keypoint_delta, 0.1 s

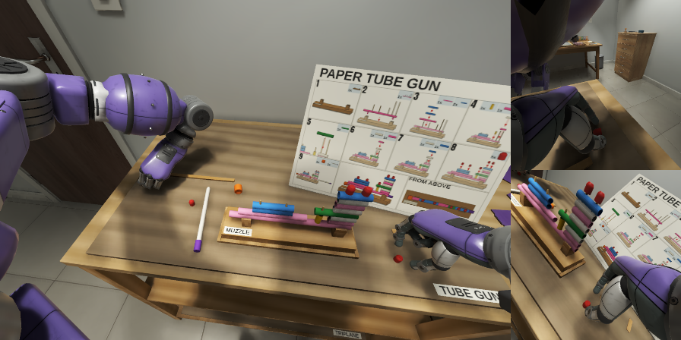R 291 383 151, 0 100 0, -23 0 97, 15, tips 15 26 125, 15 68 125, 6 43 74, -10 40 66. L -285 405 359, -52 84 13, 25 0 97, 13, tips 15 -27 124, 15 -66 125, 7 -44 75, -10 -40 66. Base. Head 28 46. Camera 434, 0 72 69, 100 0 0

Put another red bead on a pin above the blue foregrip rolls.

R500500500501500496499500504t500500500i500500500m500500500r500500500 L500503500501501504499501496t500500500i500500500m500500500r500500500 E499500
